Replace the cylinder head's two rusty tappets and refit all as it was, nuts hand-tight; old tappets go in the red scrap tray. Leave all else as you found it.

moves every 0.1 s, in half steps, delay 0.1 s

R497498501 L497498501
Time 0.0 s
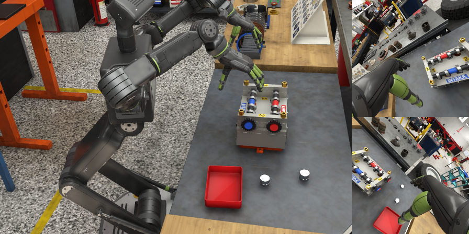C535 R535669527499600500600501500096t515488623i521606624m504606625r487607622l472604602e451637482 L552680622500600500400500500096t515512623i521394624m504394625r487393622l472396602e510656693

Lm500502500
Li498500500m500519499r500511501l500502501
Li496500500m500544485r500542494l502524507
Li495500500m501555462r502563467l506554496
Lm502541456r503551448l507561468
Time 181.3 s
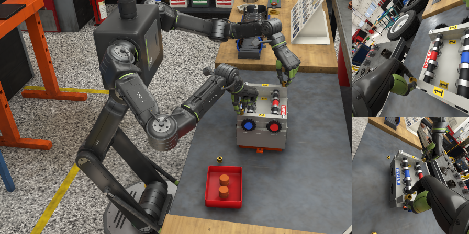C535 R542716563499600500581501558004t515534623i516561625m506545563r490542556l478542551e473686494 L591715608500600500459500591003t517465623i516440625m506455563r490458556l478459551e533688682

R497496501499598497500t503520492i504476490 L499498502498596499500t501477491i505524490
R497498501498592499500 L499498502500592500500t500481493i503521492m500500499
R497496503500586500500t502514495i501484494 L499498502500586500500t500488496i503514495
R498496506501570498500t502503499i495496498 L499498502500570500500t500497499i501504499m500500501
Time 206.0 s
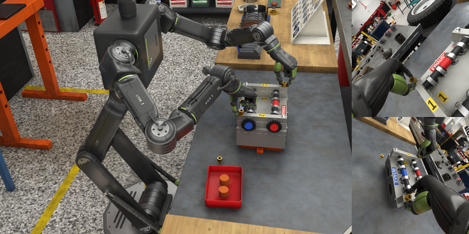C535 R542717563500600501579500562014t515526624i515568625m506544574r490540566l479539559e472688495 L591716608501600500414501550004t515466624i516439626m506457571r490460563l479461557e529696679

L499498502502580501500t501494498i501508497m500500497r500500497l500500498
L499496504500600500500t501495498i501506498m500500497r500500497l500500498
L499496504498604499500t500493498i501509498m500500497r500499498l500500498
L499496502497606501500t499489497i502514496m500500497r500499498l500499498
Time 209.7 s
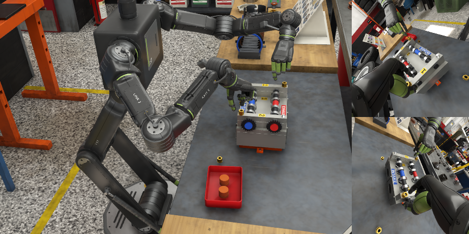C535 R536708558500600500578500562015t515526624i515568625m506544574r490540566l479539559e467683490 L581710616500600500540500592015t515474624i515432626m507456574r490460566l478460559e534686679

R445536448500496500500 L420522561500462500500
R443556448500494500500 L414536567499448502500
R448578452500494500500 L414558565499442502500
R459594462500494500500 L424578556499442502500
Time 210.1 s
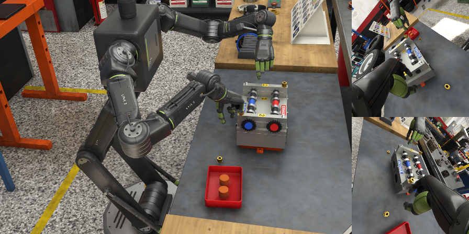C535 R525718547500600500576500565016t514525624i515569625m506544574r490540566l479539559e447681484 L564717629500600500508500600016t515475624i515432626m507456574r490460566l478460559e517699704

R473604475500494500500 L442596544499450502500
R484600485 L463604529500464500500
R492584493500498500500 L479596515500478500500
R497560497 L489570506500488500500
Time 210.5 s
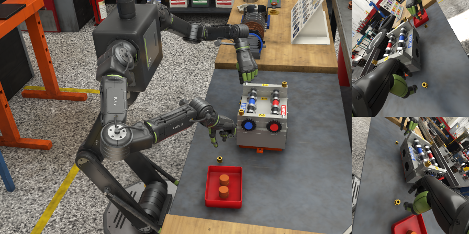C535 R520739542500600501574500567016t514525624i515569625m506544574r490540566l479539559e441684484 L553738638500600500476500597016t515475624i515432626m507456574r490460566l478460559e499706716

R498534499498498499500 L495540502500494500500
L497516501
L497502501
hold
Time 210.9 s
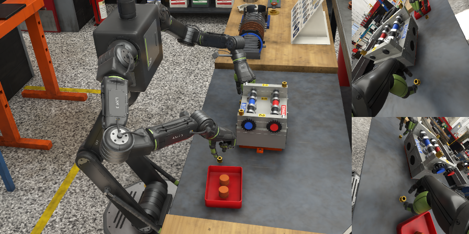C535 R520746542500600500573500568016t514525624i515569625m506544574r490540566l479539559e441686485 L553745638500600500472500596016t515475624i515432626m507456574r490460566l478460559e497707716

hold
R497498501
hold
L503498499
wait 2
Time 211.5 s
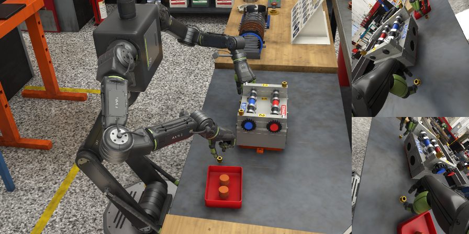C535 R520746542500600500573500568016t514525624i515569625m506544574r490540566l479539559e441686485 L553745638500600500472500596016t515475624i515432626m507456574r490460566l478460559e498707716

hold
R497512501502502501500 L497514501
R497528501 L496528499
R497532501 L496532499
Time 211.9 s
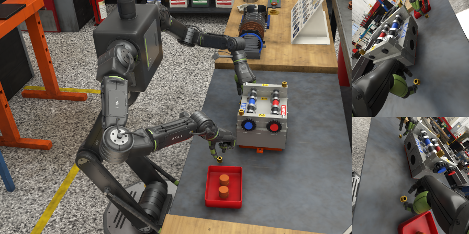C535 R519749542499600501574500567016t514525624i515569625m506544574r490540566l479539559e441687485 L553749638500600500472500596016t515475624i515432626m507456574r490460566l478460559e497708715

R499524502t501505500i500495500 L498524499t500495500i500506500
R497518501 L497518501
R497512501t501505500i500495500 L497512501t500495500i500506500
Rt500501500i500499500 Lt500496500
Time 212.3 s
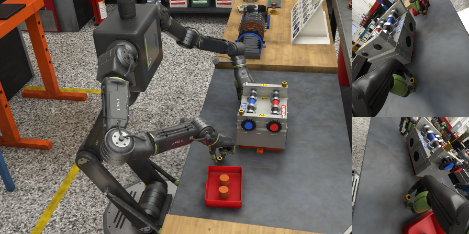C535 R519754542499600501574500567009t515530624i516564626m506544574r490540566l479539559e441689486 L553753638500600500472500596009t515470624i515437626m507456574r490460566l478460559e496710715

R499500502t501514496i502485496m500500499r500500499l500500499 Lt500496499i501506498
Rt500502500i500497500m500500501r499500500l500500501 L499498502t501486496i503516495m500500498r500499498l501500498
Rt501515495i502484495m500500499r500500499l500500499 Lt502478491i504524490m500500497r500500497
Rt503530487i505472486m500500497r500500497l501501498 Lt502477492m500500497r500500497l501500497
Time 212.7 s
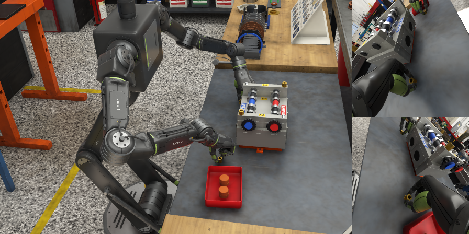C535 R520754542500600501574500567004t515533624i516560625m506544574r490540566l478539559e441689486 L553753638500600500472500596004t515468624i519441625m507456572r490460564l479460558e496710715

Rt504533484i506469483 Lt502480492i500520491m500500497r500500497
R498486499t503524490i504476489m500500497r500500497l501501497 L498486499501498498500t506484495i494518492m500500497r500500497l501500498
R498464499500498500500t503522491i504480491m500500497r500500497 L498464499501494498500t510488497i495515494m500500497r500500497l500500498
R502434501500494500500t502519493i502482492m500500497l500500498 L498432499500482500500t510489497i502510497m500500497r500500497l500500498
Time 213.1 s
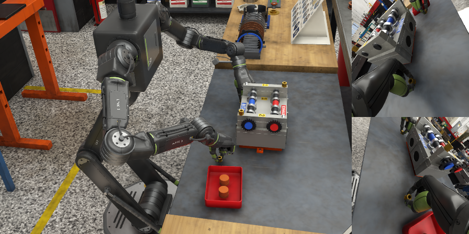C535 R520751542500600501574500568002t514534623i520560625m506544570r490540562l479540556e441688485 L553750637501600500470500595004t514468624i516442625m507456569r490460561l479460555e496709715

R506404502500488500500t503515495i498485494m500500497r500500497l500500498 L498404499502464501500t505491498i501507498m500500497l500500498
R519384505500478500500t505511496i497487495m500500497l500500498 L498392495502442501500t500493498i500505498m500500497r500499497l500499498
R537378510500468500500t506511497i500488496m500500497r500501497l500501498 L501390487502424501500t498496499i500504499m500500497r500499498
R561388513500460500500i502489496m500500497l500501498 L501398475501414503500i500503499m500500499r500498499
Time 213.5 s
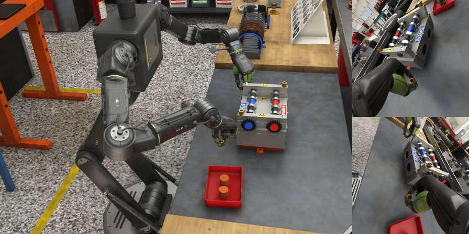C535 R524728543500600500562500578004t516533624i516560625m506544566r490540559l479541553e447683484 L553729636500600501435499576005t518468624i516440625m507456565r490459558l478459553e500706715

R583404517500452500500t502515495i503485495m500500497r500501498 L504406463502410501500t499494498i501505498m500500501
R601422522500448500500t501518494i503483494m500501498r500501498l500501498 L505420444502418501500i501506498m500500501
R613440525500446500500t501519493i503481493 L502438423502434501500t499493498i501507498e594482376
R612456527500450500500m500501499r499501499 L500462423502456501500t500489497i502512496e578462404
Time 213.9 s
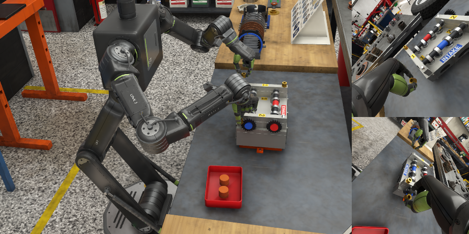C535 R545711547500600501529499596003t517534624i516560625m506545563r490542556l478542551e476683495 L554712624499600502404498527005t517468624i516440625m507456565r490458558l478459553e517707692

R608468527500460500500t501518494r499502500 L500484444500474500500t501481494i503519493m500500499e549466442
R600478524498468499500t500517494i502482493 L499498465500486500500t502480493i504520492m500499498r499499499l500499499e526478467
R584492522498478499500i502484494r500501500 L496502483e512490485
R573502518499486497500t501515495i502485495 Lt501484494i503517493r500499498l500499499
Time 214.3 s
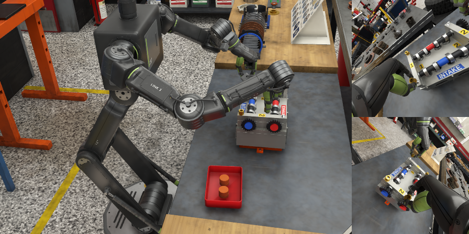C535 R567707553499600501504499600004t516534624i516560625m506545563r490543556l478542551e499675514 L554710615499600502401499514004t517467624i518441625m507455564r490457557l478458552e525701683

R566510513499490497500t501514496i502486495 Lt501486496i500515495
R548518510498492499500t501513496i501487495 Lt501488496i499514495m500500499
R528530506498494499500t501512497i501488496 Lt502488497i501513496
R511524500t501510497i502489497 Lt501491498i501510497
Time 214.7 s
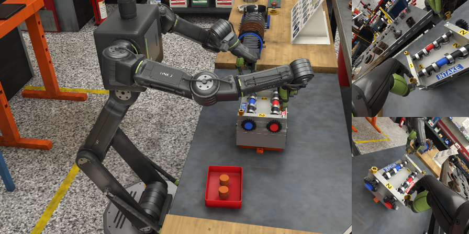C535 R578711555499600501497499600004t516533624i516560625m506545563r490543556l478542550e509668530 L554710616499600502401499515005t516467624i516441625m507455563r490457556l478458551e525701684

R501508498i502490497 Lt501493498i501508497
Rt500509497i501491497 Lt501495499i500506498
Rt500507498i500493498 Lt501496499i501504499m500500502r500500501l501501501
Rt500506498i500494498m500500501l500500501 Li500504499m500501503r500501502
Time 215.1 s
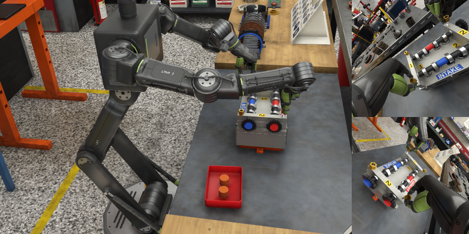C535 R579712555500600501497499600005t516533624i515561625m506545563r490543556l478542550e510668531 L554710615499600502401499515006t516469624i516440625m507455563r490457556l478458551e525702684

Rt501507498i501493498 Lt500496499r500501503l501501502
Lt500497499i500504499m499501503
R494500500t501509498i502491497 Lr500501502l500501502
Rt501510497i502489497 Lm500500502
